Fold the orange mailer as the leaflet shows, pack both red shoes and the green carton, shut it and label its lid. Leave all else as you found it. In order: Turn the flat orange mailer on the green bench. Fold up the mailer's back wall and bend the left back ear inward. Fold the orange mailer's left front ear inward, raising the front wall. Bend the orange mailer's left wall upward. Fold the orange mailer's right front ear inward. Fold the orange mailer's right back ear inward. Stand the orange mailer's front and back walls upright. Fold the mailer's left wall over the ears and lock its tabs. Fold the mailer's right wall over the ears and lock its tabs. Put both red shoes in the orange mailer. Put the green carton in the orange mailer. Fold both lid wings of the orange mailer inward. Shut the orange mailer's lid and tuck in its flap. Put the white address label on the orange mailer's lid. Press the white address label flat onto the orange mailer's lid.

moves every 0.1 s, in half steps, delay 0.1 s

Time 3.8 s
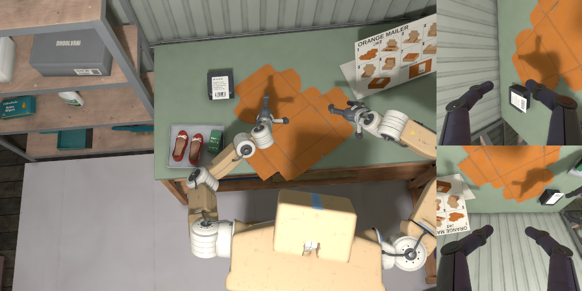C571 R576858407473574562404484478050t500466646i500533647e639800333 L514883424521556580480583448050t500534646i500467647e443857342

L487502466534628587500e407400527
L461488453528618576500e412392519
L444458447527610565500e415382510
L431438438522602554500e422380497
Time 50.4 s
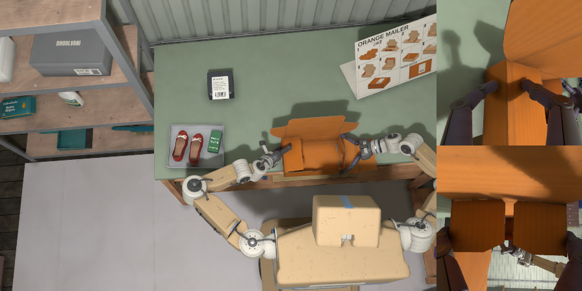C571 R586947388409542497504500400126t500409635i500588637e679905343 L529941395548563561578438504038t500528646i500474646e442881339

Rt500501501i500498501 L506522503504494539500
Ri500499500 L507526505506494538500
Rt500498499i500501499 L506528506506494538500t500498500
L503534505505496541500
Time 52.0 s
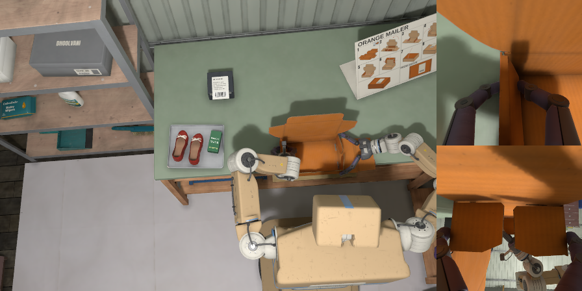C571 R586947388409542497504500400126t500407634i500591635e679905343 L528951398502574567600493505017t500519644i500485644e484867358

Rt500505503i500492505 L496500498501500486500t500492498i500509498
Ri500491505 L496500498500500484500i500509497
Ri500494504 L497500499502500483500t500491496i500514495
Rt500502501i500496502 L499500498502500483500t500488495i500518493
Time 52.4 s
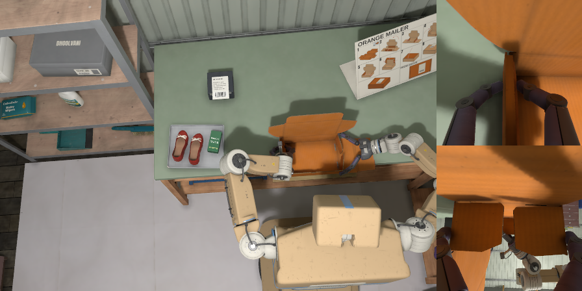C571 R586947388409542497504500400126t500409635i500589636e679905343 L527951398508574567599484505017t500518645i500485644e478868357

Ri500497501 Lt500485494i500521491
Rt500501501i500498501 L501504497498500508500t500483492i500523489
Ri500497502 L503506498499502526500t500480491i500526487
Rt500504503i500494504 L504506500499500533500t500480490i500527486e593478513
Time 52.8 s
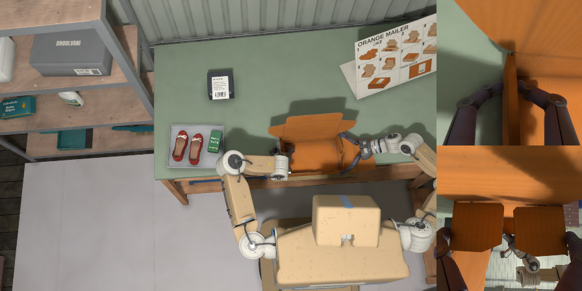C571 R586947388410542497504500400126t500408634i500590636e679905343 L527951398509574567598483505014t500517644i500486644e475869356

L503508498499500531500t500478490i500530485
Rt500502501i500496502 Li500530484
Ri500498501
Rt500501501 L496508498499500503500t500481491i500532482
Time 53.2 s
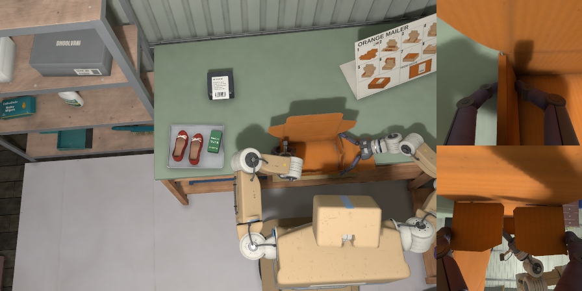C571 R586947388409542497504500400126t500408635i500590636e679905343 L528951398498574567600499505012t500514643i500485645e489866358

Rt500501501i500499501
hold
Rt500501500
Ri500498501
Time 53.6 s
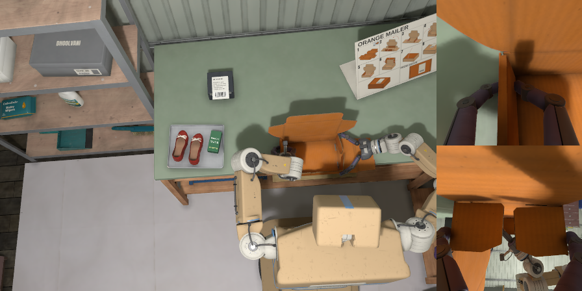C571 R586947388409542497504500400126t500408634i500591635e679905343 L528951398497574567600499505011t500513643i500486645e489866358

R497500499
hold
Rt500502501i500496502
Rt500503502i500493504
Rt500504503i500492505
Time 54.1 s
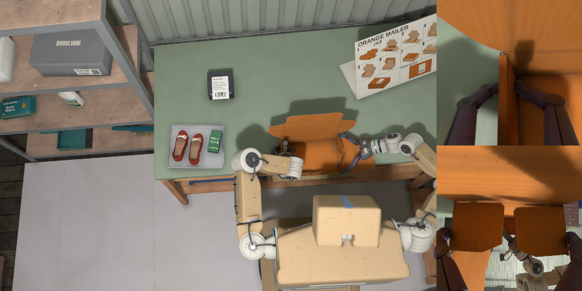C571 R586947388409542497504500400126t500408634i500591635e679905343 L527951398497574567600499505011t500513643i500486644e489866358

Rt500505503i500491505
Rt500504502i500492504 L498504497500500493500
Rt500502502i500495503 L498502497500500484500
Rt500501501i500497502 L496502498500500477500
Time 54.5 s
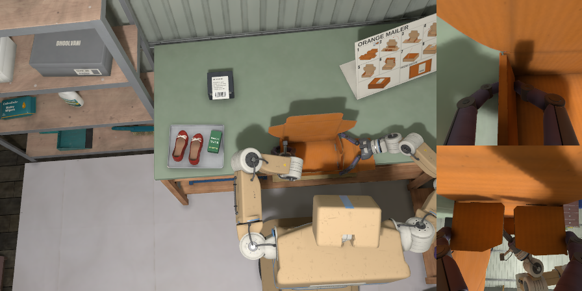C571 R586947388409542497504500400126t500409635i500589636e679905343 L527951398499574567600496505009t500512643i500486644e486866358

L498500497500500477500
Rt500501500i500497502 L498498497501502474500t500484493i500529484
Rt500499500i500497502 L498496497502502476500
Ri500497502 L499496498501500481500
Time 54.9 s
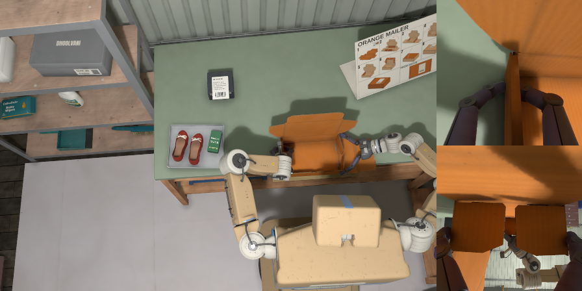C571 R586947388409542496504500400126t500409635i500591635e679905343 L527951398512573567598480505004t500510643i500490643e472869355

L501498497500500493500t500482491i500527485
Ri500498501 L503502498501500509500
Rt500501500 L505506497498500524500
L506508499499500533500
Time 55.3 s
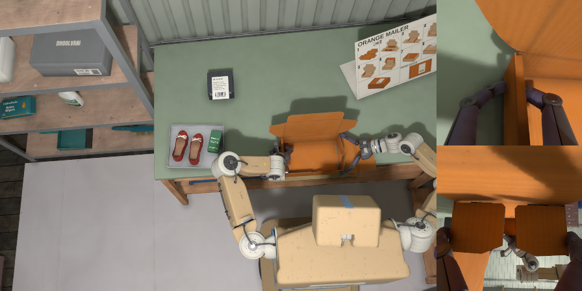C571 R586947388409542496504500400126t500407634i500592635e679905343 L527951398514572568597477505004t500510644i500490643e472869355

L503506498500500535500
Ri500496503 L501506497499500526500
Rt500502502i500492505
Rt500503502i500491505 L498504497500498504500
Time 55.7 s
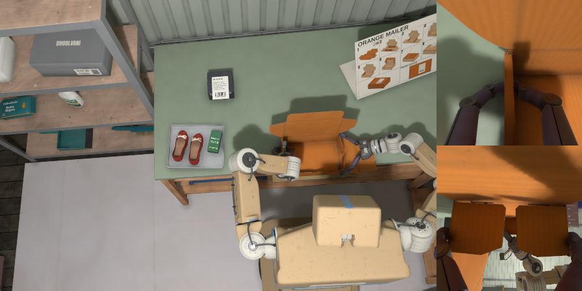C571 R586947388409542496504500400126t500407634i500592635e679905343 L528951398498574567600499505003t500509643i500490644e488867358

Rt500504502i500490505
Rt500503501i500493504
Rt500501501i500495503
Ri500496503
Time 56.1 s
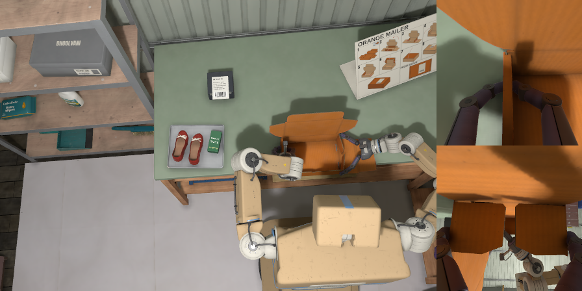C571 R586947388409542496504500400126t500409634i500590636e679905343 L528951398497574567600499505003t500509643i500490644e489867358

Rt500502502i500493504 L499506498501500502500t500486493i500524487
Rt500502501i500494503 L498516497507502508500t500491496i500518492e529506502
Ri500495503 L500528496513504514500t500494498i500513495e556510500
Rt500501500i500497502 L500534496509502516500t500497499i500510497e559514498
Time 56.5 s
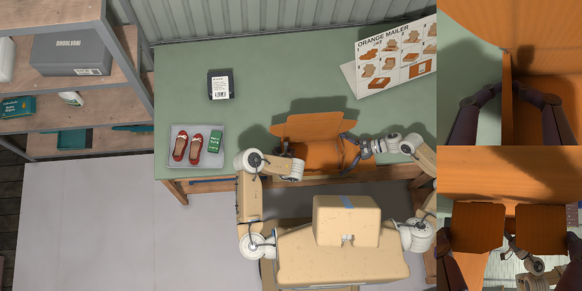C571 R586947388409542496504500400126t500408635i500590636e679905343 L528953398495571571600504504004t500510644i500489644e494867358

Ri500498502 L501534497504500514500t500498499i500507498e550518499
L499532498501500509500i500507498e532516500
Ri500496502 L499532498t500499499i500505498
Ri500496502 Lt500499500i500505498
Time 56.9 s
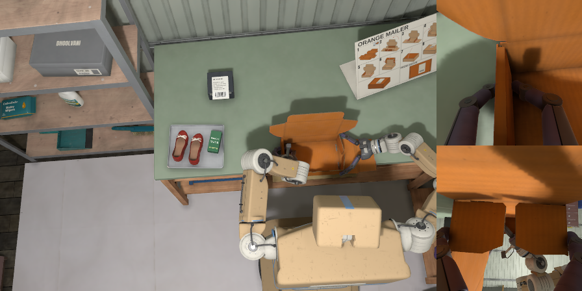C571 R586947388409542496504500400126t500408634i500591636e678905343 L528954398492571569600509502005t500510643i500488645e498866358

Rt500500501i500497502 L497530499t500500501i500505498
Rt500501501i500496502 Lt500501501i500505499
Rt500502501i500495503 Li500505499
Rt500501501i500497502 L495526499i500504499
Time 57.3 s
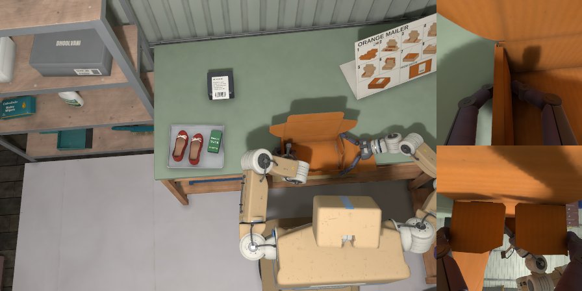C571 R586947388409542497504500400126t500408634i500590636e678905343 L528955398492572569600509502006t500509643i500486645e498866358

Rt500499500i500500501 L495516499509498499500t500501500i500502499
R504500500t500498499i500502499 L495498499509498495500i500499499
R542494501501500497500t500496497i500504498 L495464499506498490500t500503500i500497500
R582490498500500493500t500508506i500498501 L494430497502498487500t500505500i500495500
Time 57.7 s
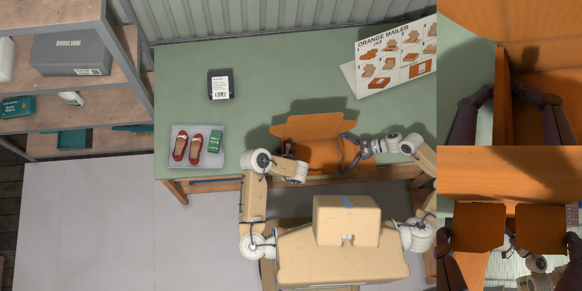C571 R589947388410543497504500400126t500406633i500592635e680904342 L528952398494572569600505503010t500511643i500485645e496864358

R601488490499500491500t500514510i500502499 L497424488489498490500t500521502i500483501
R589490478499500491500t500515510i500502499 L500440479475500494500t500531503i500472501
R567494461500500493500t500514507i500503498 L502452476467500496500t500528502i500475501
R545498446500500493500t500511504i500502498 L506456475465500500500
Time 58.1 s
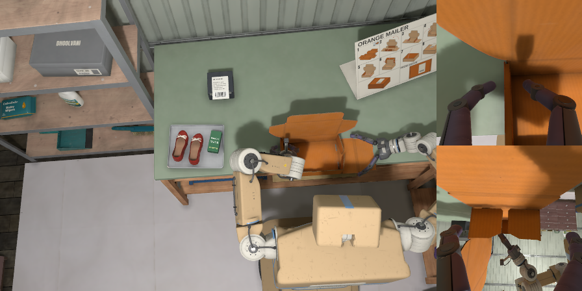C571 R607944385412548497503500400126t500422644i500594634e689897335 L528939394498581559600500504062t500540646i500461647e486853354

R536500435500498493500i500502498 L517462478465500500500
R533500437500498493500 L534472483469500499500
R528502444508496493500 L564488490476500498500e554480494
R521504457515492494500 L587506498483500498500e588488495
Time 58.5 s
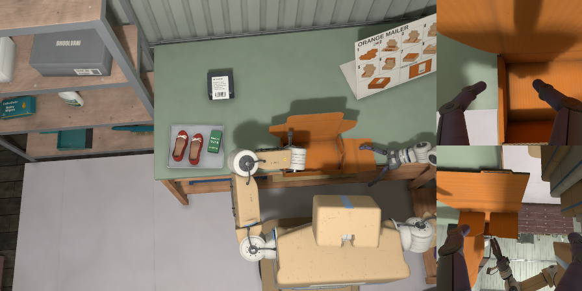C571 R614944374415552497504501400126t500429646i500595633e696894326 L533933391498591541600500504074t500545646i500455647e486848352

R513506474525488495500 L581532504488500500500e587512502
R505510485532486495500t500493497i500496502 L561556506493500500500
R501512490535486493500t500501500i500485508 L538580506
R501512490535486493500t500501500i500490507 L524590505e532570519
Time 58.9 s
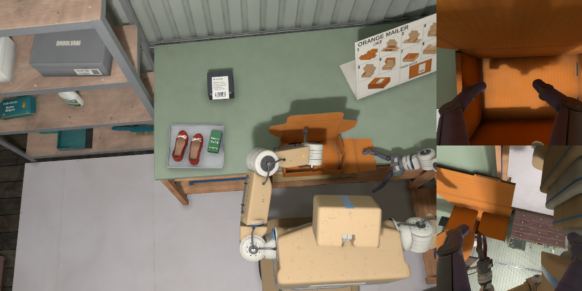C571 R616946369417556502513523403126t500426645i500590636e700891319 L549943392498594534600501504074t500545646i500455647e505853353

R501510490536486495500i500489508 L511582503
R503512489536486495500t500501500i500492506 L503564501
R503512489536484495500i500489506 L501536497
R501510490535484493500t500502500i500488504 L498518497
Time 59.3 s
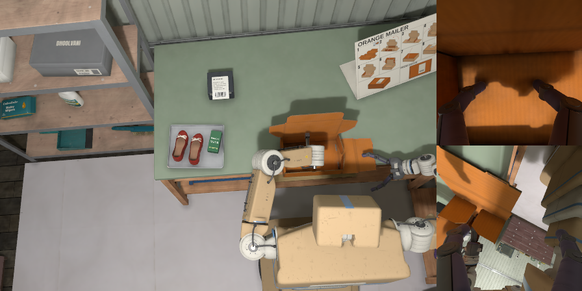C571 R617948367419558508524546414126t500429646i500578644e701890315 L551954393498594535600501504074t500545646i500454646e508862355

R500512493535486493500t500504500i500489502 Lt500501501
R501512490536486495500t500509500i500488501 Lt500502501
R503512489536486495500t500510500i500487500
R503512489536486495500t500508500i500487500
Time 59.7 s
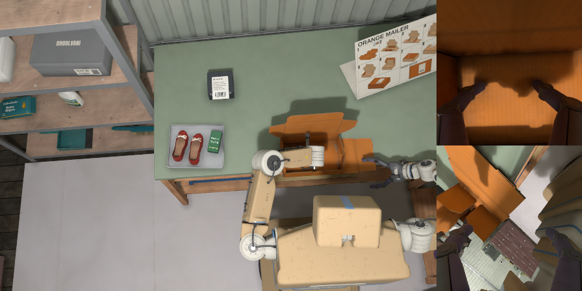C571 R618950366420558513533562429112t500436646i500565646e702889312 L551954393499594535600500504074t500545646i500454646e508862356

R502510492535486493500t500506500i500488500 Li500501502
R501510490536486495500t500505500i500487500 Lt500503501
R503512489536486495500t500505500i500487500
R503512489536486495500t500506500i500487500
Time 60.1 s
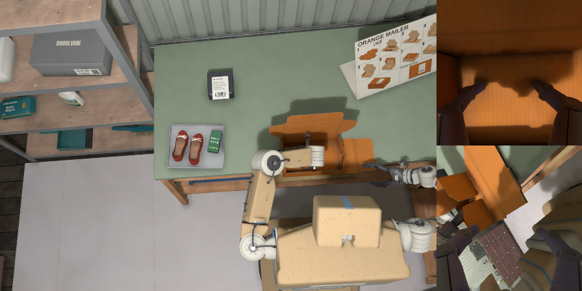C571 R618952364420556521543578454085t500446646i500547646e704887307 L551954392498594535600500504074t500545646i500454646e508862356

R502512492535486493500t500508500i500488500
R502512492535486493500t500509500i500488500
R501512490536486495500t500509500i500488500 Lt500504501
R503512489536486495500t500508500i500490500 Lt500504500i500501502
